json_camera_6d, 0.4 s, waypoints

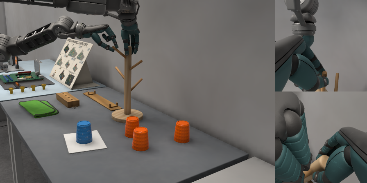R -40 -168 1206, -2 96 28, 21 -27 94, 22, tips 14 28 124, 21 66 126, 4 65 125, -12 59 122. L -95 -181 1157, 67 72 17, -73 62 28, 0, tips 15 -35 124, 16 -55 126, 7 -44 64, -10 -42 57. Base. Camera 1262, 2 -96 -27
{"right": {"position": [-0.040, -0.168, 1.206], "rotation": [-0.977, -0.078, 0.199, 0.213, -0.270, 0.939], "gripper": 0.022, "thumb": [0.014, 0.028, 0.124], "index": [0.021, 0.066, 0.126], "middle": [0.004, 0.065, 0.125], "ring": [-0.012, 0.059, 0.122]}, "left": {"position": [-0.095, -0.181, 1.157], "rotation": [-0.100, 0.312, -0.945, -0.734, 0.618, 0.282], "gripper": 0.000, "thumb": [0.015, -0.035, 0.124], "index": [0.016, -0.055, 0.126], "middle": [0.007, -0.044, 0.064], "ring": [-0.010, -0.042, 0.057]}, "base": [0.000, 0.000, 0.000]}

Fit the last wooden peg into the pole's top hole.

{"right": {"position": [-0.041, -0.168, 1.206], "rotation": [-0.977, -0.078, 0.198, 0.212, -0.269, 0.939], "gripper": 0.023, "thumb": [0.015, 0.026, 0.124], "index": [0.021, 0.067, 0.126], "middle": [0.004, 0.066, 0.125], "ring": [-0.012, 0.061, 0.122]}, "left": {"position": [-0.094, -0.180, 1.157], "rotation": [-0.100, 0.312, -0.945, -0.734, 0.618, 0.282], "gripper": 0.001, "thumb": [0.015, -0.033, 0.124], "index": [0.016, -0.057, 0.126], "middle": [0.007, -0.044, 0.064], "ring": [-0.010, -0.041, 0.057]}, "base": [0.000, 0.000, 0.000]}
